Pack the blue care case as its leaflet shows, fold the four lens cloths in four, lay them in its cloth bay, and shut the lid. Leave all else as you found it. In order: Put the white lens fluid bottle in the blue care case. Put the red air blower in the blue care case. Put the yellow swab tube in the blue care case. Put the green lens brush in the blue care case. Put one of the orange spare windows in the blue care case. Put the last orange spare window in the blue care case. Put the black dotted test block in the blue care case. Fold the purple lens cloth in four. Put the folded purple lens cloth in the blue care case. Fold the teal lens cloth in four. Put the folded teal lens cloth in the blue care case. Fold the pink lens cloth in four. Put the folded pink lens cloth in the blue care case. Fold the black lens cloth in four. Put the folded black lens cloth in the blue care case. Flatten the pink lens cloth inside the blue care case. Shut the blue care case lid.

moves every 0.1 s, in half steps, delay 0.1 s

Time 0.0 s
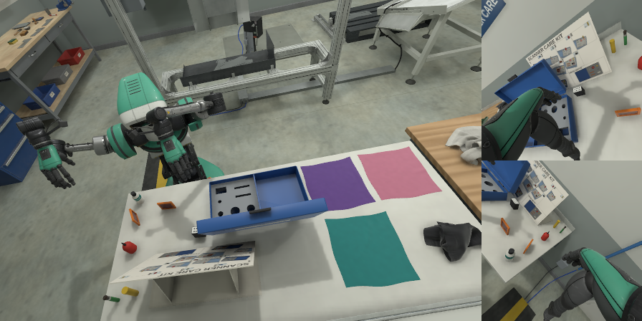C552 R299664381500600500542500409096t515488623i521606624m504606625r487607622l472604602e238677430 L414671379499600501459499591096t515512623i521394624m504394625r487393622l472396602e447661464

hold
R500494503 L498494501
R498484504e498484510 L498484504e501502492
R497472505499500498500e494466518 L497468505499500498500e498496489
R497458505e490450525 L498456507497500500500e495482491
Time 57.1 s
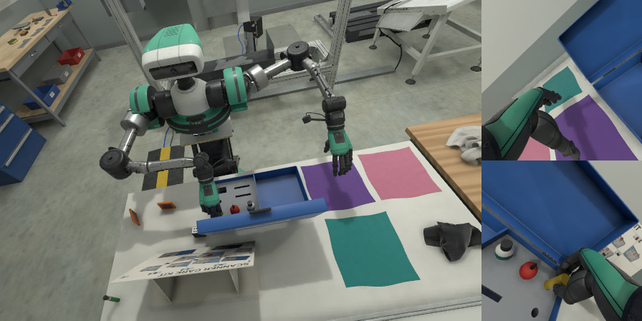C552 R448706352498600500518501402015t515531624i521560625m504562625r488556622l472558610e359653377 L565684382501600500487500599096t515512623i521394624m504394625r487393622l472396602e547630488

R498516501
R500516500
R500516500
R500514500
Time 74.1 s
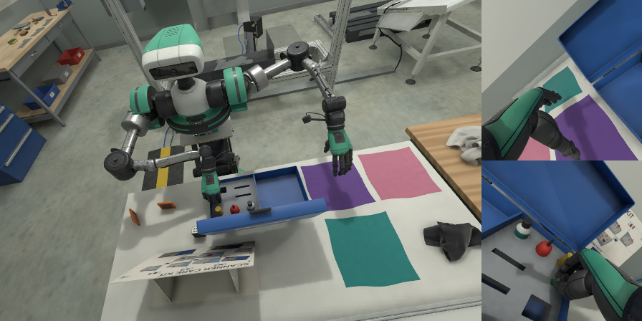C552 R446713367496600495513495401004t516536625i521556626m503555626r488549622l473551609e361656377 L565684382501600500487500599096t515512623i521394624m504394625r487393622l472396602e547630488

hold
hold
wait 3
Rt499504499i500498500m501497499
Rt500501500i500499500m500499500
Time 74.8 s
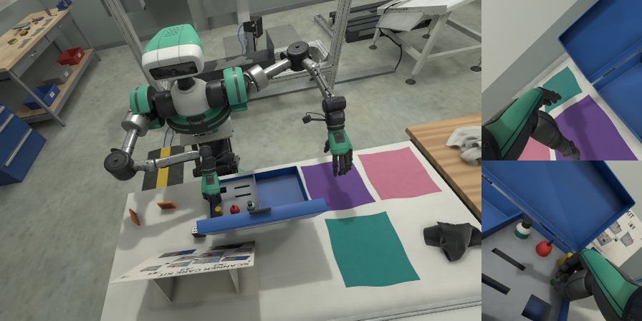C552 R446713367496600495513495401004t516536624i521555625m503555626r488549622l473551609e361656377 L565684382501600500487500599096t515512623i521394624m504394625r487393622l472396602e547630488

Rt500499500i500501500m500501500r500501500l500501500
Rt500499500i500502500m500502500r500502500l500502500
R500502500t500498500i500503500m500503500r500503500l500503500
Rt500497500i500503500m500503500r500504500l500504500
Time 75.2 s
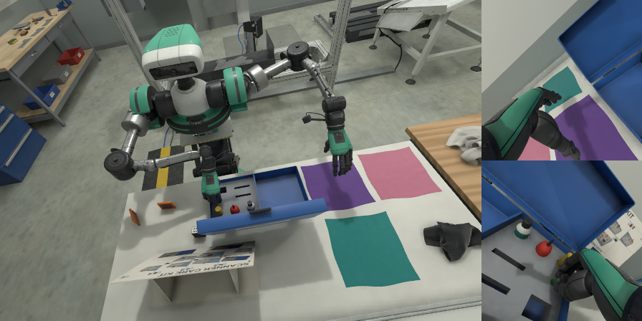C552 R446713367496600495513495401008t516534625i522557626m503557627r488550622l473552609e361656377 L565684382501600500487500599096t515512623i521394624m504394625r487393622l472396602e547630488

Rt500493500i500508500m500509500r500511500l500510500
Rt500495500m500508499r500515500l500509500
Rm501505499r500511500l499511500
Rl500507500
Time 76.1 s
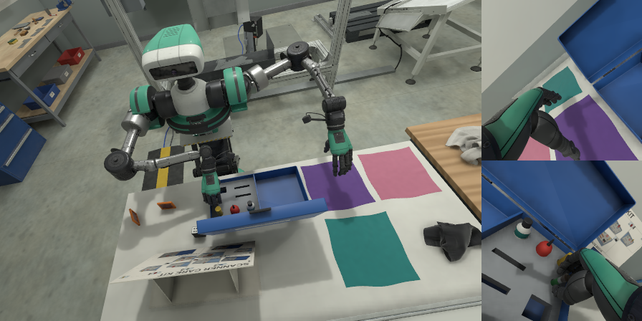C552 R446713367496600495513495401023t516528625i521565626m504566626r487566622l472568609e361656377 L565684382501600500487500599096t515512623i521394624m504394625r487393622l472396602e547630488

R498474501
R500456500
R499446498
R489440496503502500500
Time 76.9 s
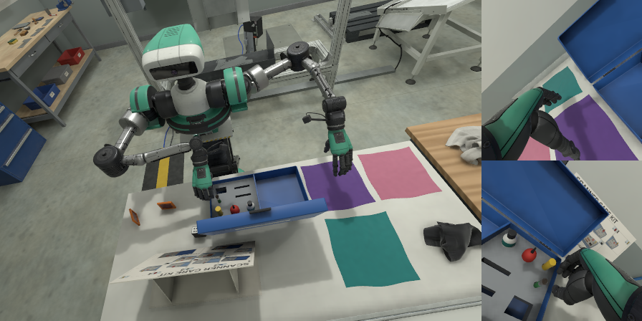C552 R439697365498600497510497401023t516528625i521565626m504566626r488566622l472568609e352648378 L565684382500600500487500599096t515512623i521394624m504394625r487393622l472396602e547630488

R450490482505506496500
R459494486
R467494489504502499500
R481496493
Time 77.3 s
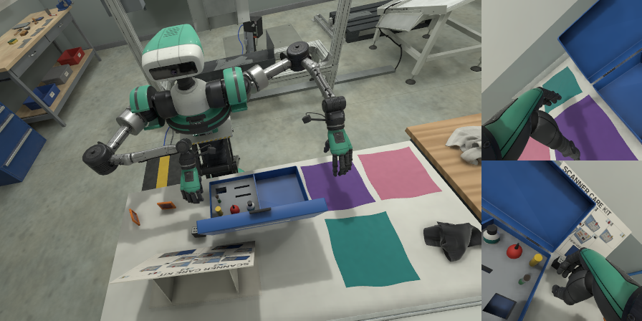C552 R430695362500600500508500400023t516528625i521565626m504566626r488566622l472568609e342647381 L565684382500600500487500599096t515512623i521394624m504394625r487393622l472396602e547630488

hold
R500500500
hold
B499500500
B490500500
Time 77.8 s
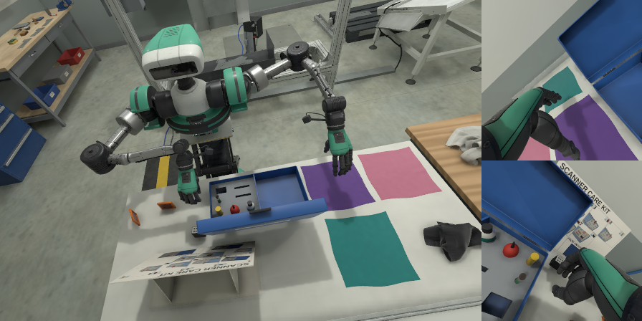C552 R429695361500600500507500400023t516528625i521565626m504566626r488566622l472568609e341647381 L565684382501600500487500599096t515512623i521394624m504394625r487393622l472396602e546630488

B477500500
B468500500
B470500500
B483500500
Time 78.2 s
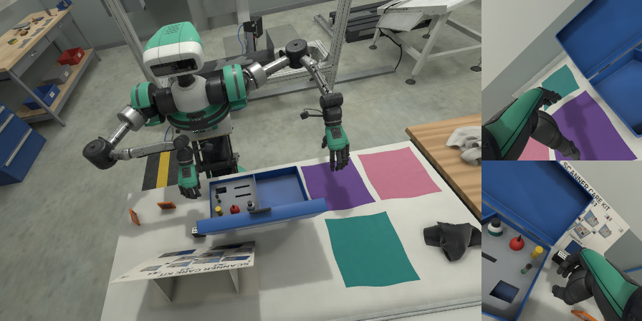C552 R428695373500600500507500400023t516528625i521565626m504566626r488566622l472568609e340647392 L564684393501600500487500599096t515512623i521394624m504394625r487393622l472396602e545630498

hold
hold
R489508481t499499500i500502500m500501500r500502500l500502500 B500500500
R472502495t499497500i500504500m500504500r500504500l500504500 L500498500
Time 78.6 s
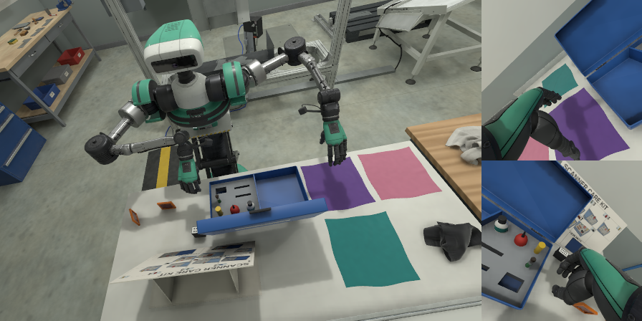C552 R427696371499600501507501400023t515528625i521566626m504566626r487566622l472568609e339647393 L564685392500600501487499599096t515512623i521394624m504394625r487393622l472396602e545630499

R454498505
R442500500499502498500m500502500
R428508483
R417512477501504502500
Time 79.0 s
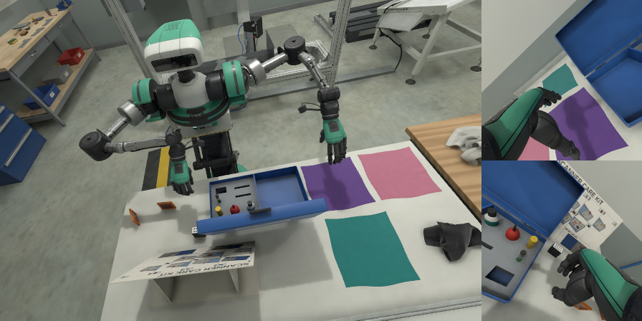C552 R416696372500600500506500400029t515525625i521569626m504569626r487570622l472571609e328648400 L563684395500600500487500599096t515512623i521394624m504394625r487393622l472396602e545630500

R409512478
R409508483500502500500
R409508486502502499500
R412508486
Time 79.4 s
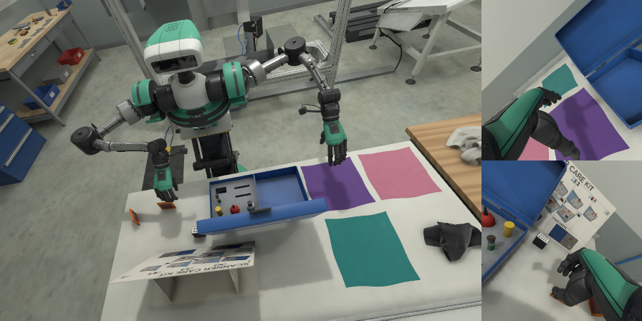C552 R397698367500600501505501400029t515525625i521569626m504569626r487570622l472572609e313648413 L563684394500600500487500599096t515512623i521394624m504394625r487393622l472396602e545630500

R424514486500502500500
R439518487500504500500
R459528493
R476534497
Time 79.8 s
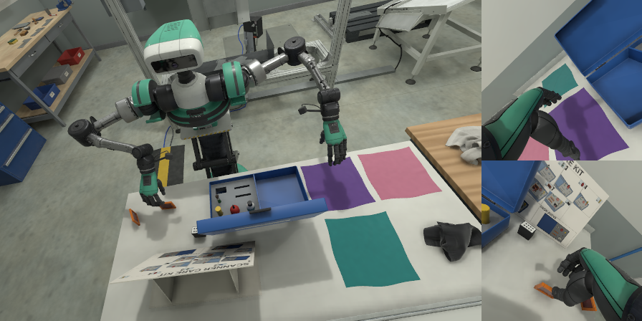C552 R385702365501600501503501400029t515525625i521569626m504569626r487570622l472572609e305649424 L563684394500600500487500599096t515512623i521394624m504394625r487393622l472396602e545630500

R492538499
R497536500
R500528500
R500520500
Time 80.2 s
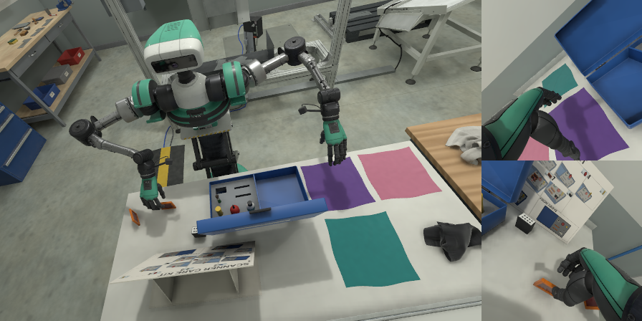C552 R384709365501600501503501400029t515525625i521569626m504569626r487570622l472572609e305651425 L563684394501600500487500599096t515512623i521394624m504394625r487393622l472396602e545630500

R500510500
R500504500
hold
hold
R499502508498498501500
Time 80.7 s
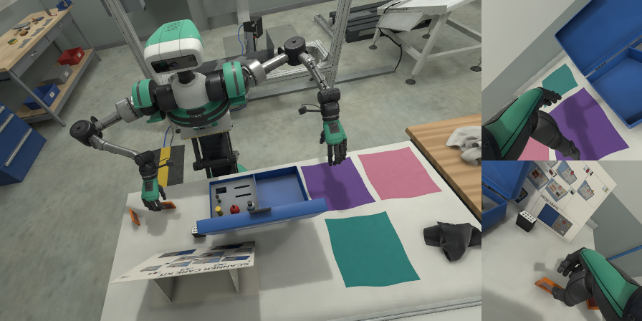C552 R384711365501600501503501400029t515525625i521569626m504569626r487570622l472572609e305651425 L563684394501600500487500599096t515512623i521394624m504394625r487393622l472396602e545630500

R499506514
R498512513498500501500
R498514507
R500516503
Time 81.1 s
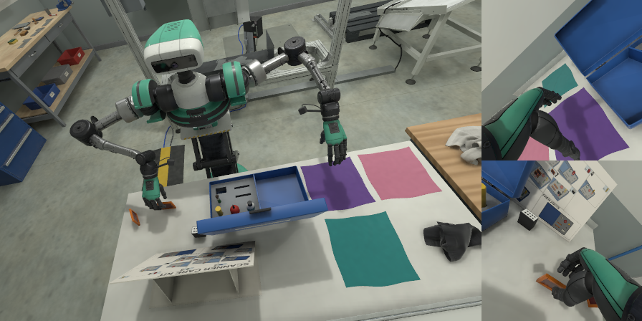C552 R383712367500600500503500400029t515525625i521569626m504569626r487570622l472572609e304652426 L563684394501600500487500599096t515512623i521394624m504394625r487393622l472396602e545630500

R501516502
hold
hold
hold
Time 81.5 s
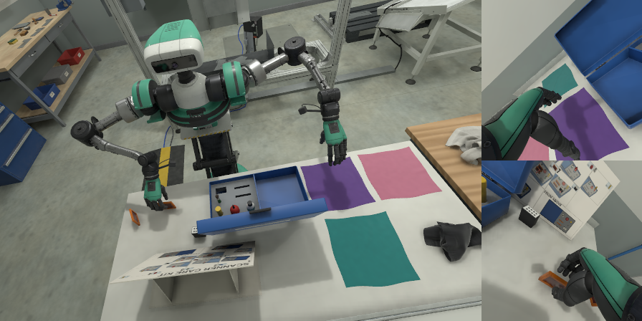C552 R383715367500600500503500400029t515525625i521569626m504569626r487570622l472572609e304652425 L563684394501600500487500599096t515512623i521394624m504394625r487393622l472396602e545630500

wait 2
Rt500507500i500494500m500495500r500495500l500495500
hold
Rt500507500i500494500m500494500r500495500l500495500
Rt500506500i500494500m500494500r500495500l500495500
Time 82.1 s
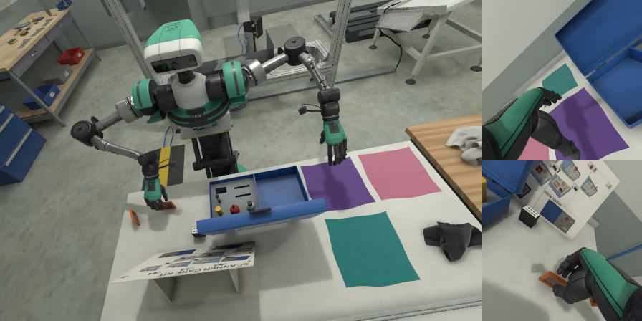C552 R383715367500600500503500400017t515531625i521563626m504564626r487565622l472567609e304652425 L563684394501600500487500599096t515512623i521394624m504394625r487393622l472396602e545630500

Rt500506500i500494500m500494500r500495500l500495500
Rt500506500i500494500m500494500r500495500l500495500
Rt500506500i500494500m500494500r500495500l500495500
Rt500503500i500495500m500494500r500495500l500495500
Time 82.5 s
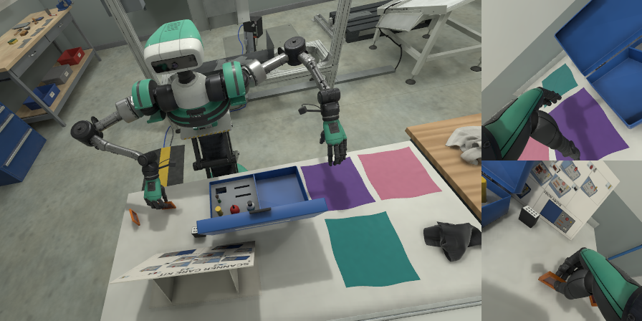C552 R383715367500600500503500400005t515537625i521557626m504557626r487558622l472560609e304652425 L563684394501600500487500599096t515512623i521394624m504394625r487393622l472396602e545630500

Rt501506498i500497499m500499499r500493500l500493500
Rt501511496i500496498m500499498r500494500
Rt501514495i500495497r500498499
Ri500493497r500499499
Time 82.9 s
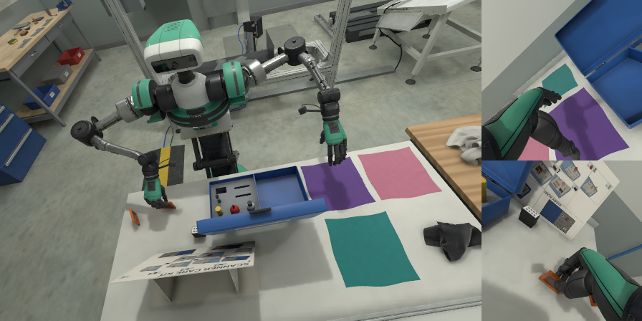C552 R383715367500600500503500400004t516538625i521557626m504556625r487553622l472554609e304652425 L563684394501600500487500599096t515512623i521394624m504394625r487393622l472396602e545630500

Rt500511496m500498499
hold
Ri499492497
hold
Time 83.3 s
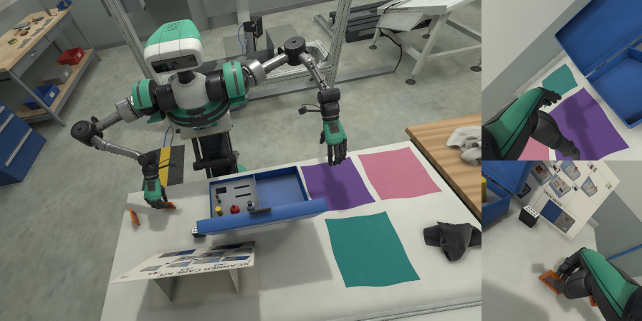C552 R383715367500600500503500400004t516538625i521557626m504556625r487554622l472553609e304652425 L563684394501600500487500599096t515512623i521394624m504394625r487393622l472396602e545630500

hold
R502490499
R503476500
R507460502
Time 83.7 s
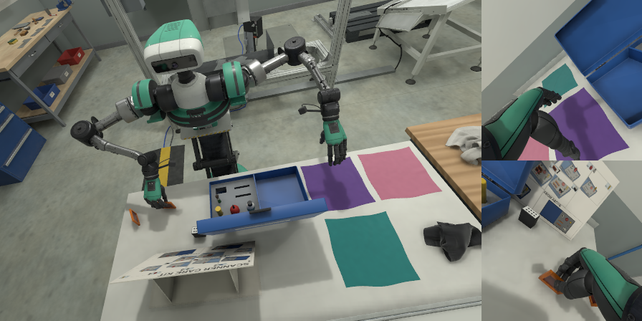C552 R384713367500600500503500400004t516538625i521557626m504556625r487554622l472553609e304652425 L563684394501600500487500599096t515512623i521394624m504394625r487393622l472396602e545630500

R510448502
R514434501e502476490
R520428501
R531434502
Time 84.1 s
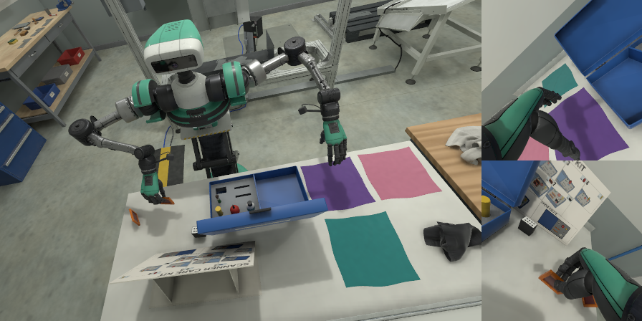C552 R386700367500600500503500400004t516538625i521557626m504556625r487554622l472553609e305648423 L563684394501600500487500599096t515512623i521394624m504394625r487393622l472396602e545631500

R541446504500498500500t499511496
R555462506500496500500
R566476506500494500500
R576486509500492500500
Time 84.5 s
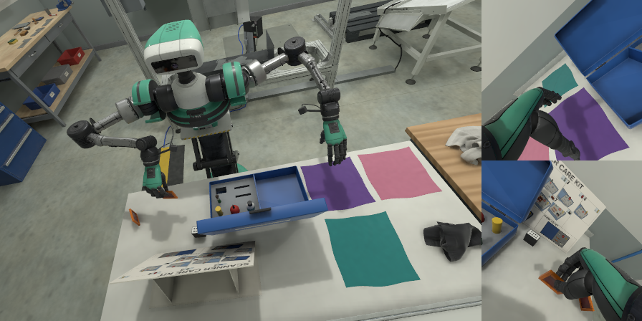C552 R397692369499600500506500400004t515538624i521557626m504556625r487554622l472553609e312646414 L563684394501600500487500599096t515512623i521394624m504394625r487393622l472396602e545631500

R582492509498492501500
R583494510498492501500
R584496512498492501500
R583494510499494498500
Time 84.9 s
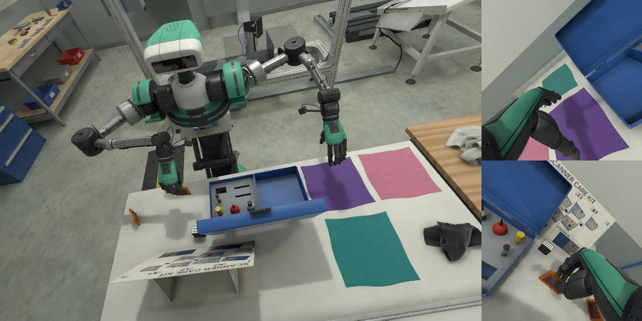C552 R413691371498600499511499401004t515538624i521557626m504556625r487554622l472553609e325645402 L563684394501600500487500599096t515512623i521394624m504394625r487393622l472396602e545631500

R583494510499494498500
R583494510499492498500
R583496510498492501500
R583496510498494501500
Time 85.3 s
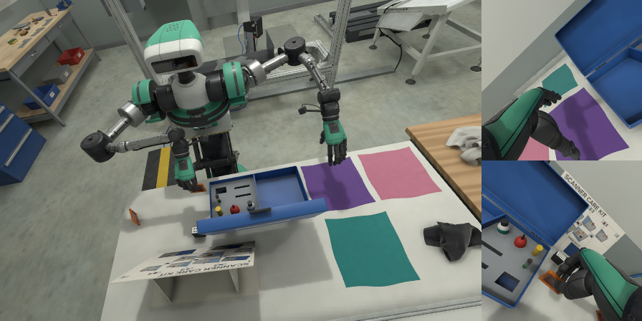C552 R430690373499600498516499401004t515538624i521557626m504556625r487554622l472553609e341645393 L563684394501600500487500599096t515512623i521394624m504394625r487393622l472396602e545631500

R584494512499494498500
R583494510499492498500t498510497m500499500r501498499
R583494510499492498500
R583496510498492501500
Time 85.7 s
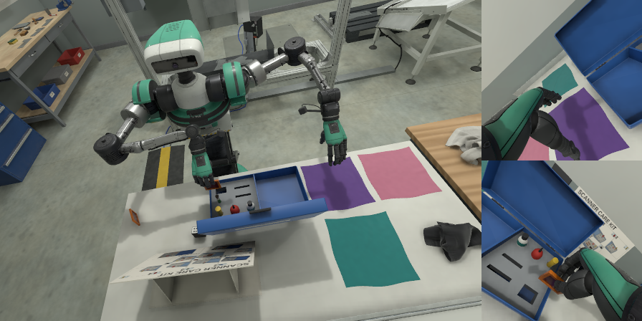C552 R447689375499600498521498402004t515538625i521557626m504556625r488554622l472553609e357644388 L563684394501600500487500599096t515512623i521394624m504394625r487393622l472396602e545631500

R582498509498494501500
R578506504499494498500
R572516498499496498500
R563528491
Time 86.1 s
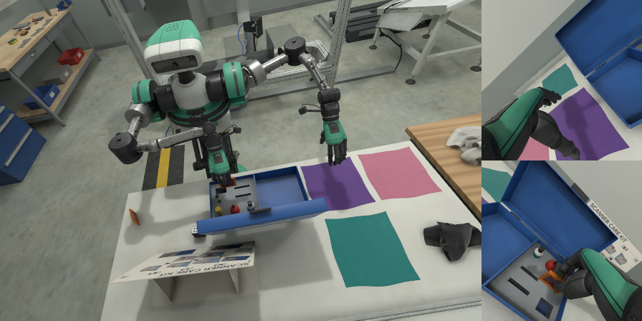C552 R463690376498600497525498403004t515538625i521557626m504556625r488554622l472553609e373644388 L564684394501600500487500599096t515512623i521394624m504394625r487393622l472396602e545631500

R556536486
R541540486
R526542491
R512538495
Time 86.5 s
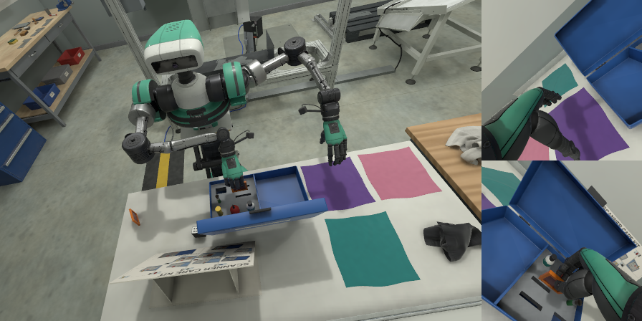C552 R473698374498600497525498403004t515538625i521557626m504556625r488554622l472553609e382647389 L564684394501600500487500599096t515512623i521394624m504394625r487393622l472396602e545631500

R504534499
R500526500
R500518500
R500510500
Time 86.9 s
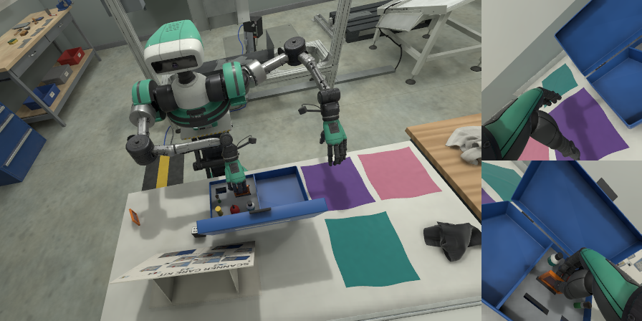C552 R473704374498600497525498403004t515538625i521557626m504556625r488554622l472553609e382650389 L563684394501600500487500599096t515512623i521394624m504394625r487393622l472396602e545631500

hold
hold
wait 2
R499500498501502502500
R500502497504504502500
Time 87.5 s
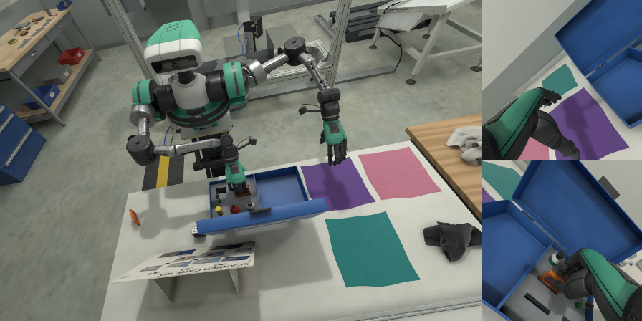C552 R473705373498600498524498403004t515538625i521557626m504556625r488554622l472553609e383650389 L563684394501600500487500599096t515512623i521394624m504394625r487393622l472396602e545631500

hold
R502502499
R499504498
R499506498
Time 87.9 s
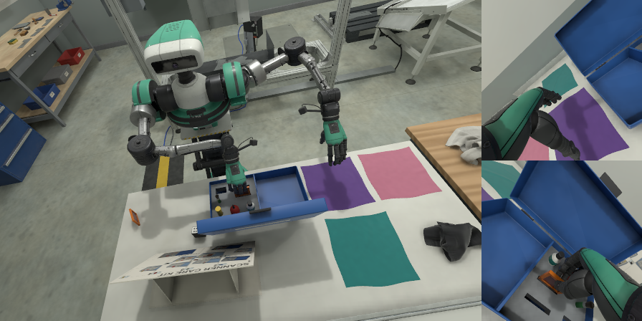C552 R474705373498600499523500403004t515538625i521557626m504556625r488554622l472553609e383650389 L563684394501600500487500599096t515512623i521394624m504394625r487393622l472396602e545631500

R500506500
R500506500
R498506501
R498508501
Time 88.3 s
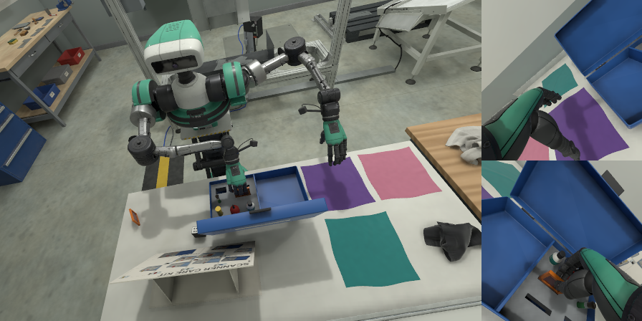C552 R474707373498600499523500403004t515538625i521557626m504556625r488554622l472553609e383651389 L563684394501600500487500599096t515512623i521394624m504394625r487393622l472396602e545631500

R500512500
R500514500
R500514500
R500514500
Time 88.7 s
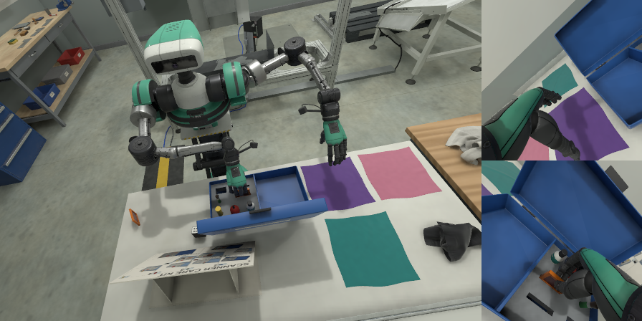C552 R474709373498600499523500403004t515538625i521557626m504556625r488554622l472553609e383652389 L563684394501600500487500599096t515512623i521394624m504394625r487393622l472396602e545631500

R500514500t500511497
R498514501
R498512501
R499510498
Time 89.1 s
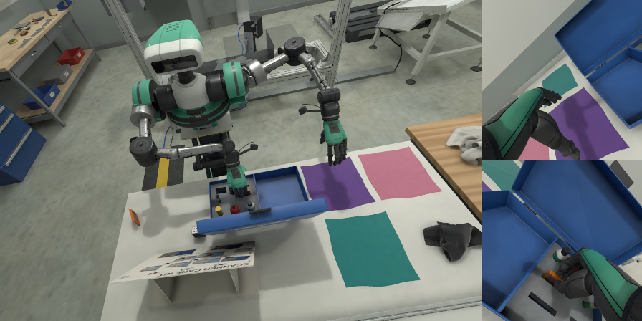C552 R474712373498600499523500403004t515538625i521557626m504556625r488554622l472553609e383653390 L563684394501600500487500599096t515512623i521394624m504394625r487393622l472396602e545631500

R499508498
R500506500
hold
hold
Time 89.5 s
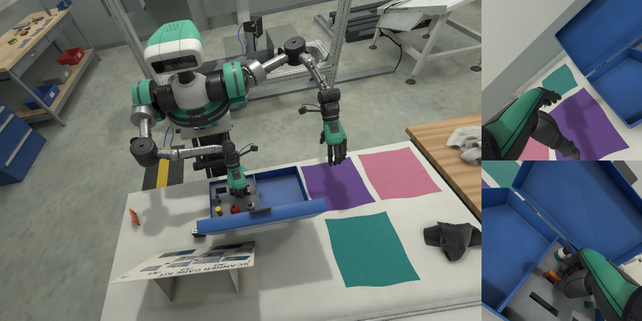C552 R474714373498600499523500403004t515538625i521557626m504557625r488554622l472553609e384654390 L563684394501600500487500599096t515512623i521394624m504394625r487393622l472396602e545631500

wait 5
Rt499505498i500496499m500499500r500499499
Rt501500500i500499500m500499500r500499500
Rt500499500i500501500m500501500r500501500l500501500
Rt500499500i500502500m500502500r500502500l500502500
Rt499498500i500502500m500503500r500503500l500503500
Rt500498500i500503500m500504500r500503500l500504500
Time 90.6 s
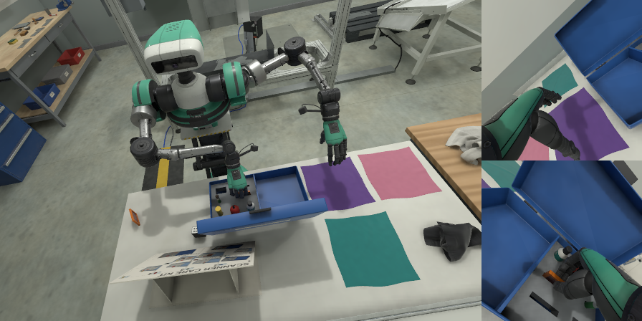C552 R474714373498600499523500403008t515536625i521559626m504558626r488556622l472555609e384654390 L563684394501600500487500599096t515512623i521394624m504394625r487393622l472396602e545631500

Rt500492500i500508500m500508500r500509500l499511500
Rt500492500r500509500l500511500
Rt500494499i500504500r500507500l501508500
Rl501505500
